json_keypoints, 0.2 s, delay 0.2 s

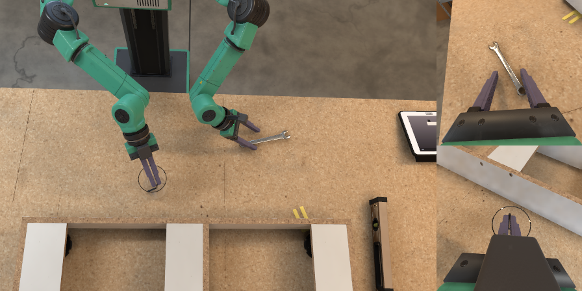R 694 95 101, 65 30 -70, 42 -91 0, 4. L 530 400 18, 14 73 -67, 98 -20 -1, 50. Camera 968 169 1281, -31 9 -95, 1 100 9
{"right": {"points": [615.7, 59.1, 185.0, 689.1, 105.7, 101.4, 699.2, 83.7, 101.5]}, "left": {"points": [513.2, 312.0, 97.9, 564.7, 392.8, 17.5, 495.7, 406.6, 18.0]}}

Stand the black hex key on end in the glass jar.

{"right": {"points": [619.2, 58.7, 178.7, 693.5, 103.6, 95.1, 702.0, 85.1, 95.2]}, "left": {"points": [512.8, 312.2, 95.7, 564.5, 392.8, 15.3, 495.5, 406.8, 15.8]}}
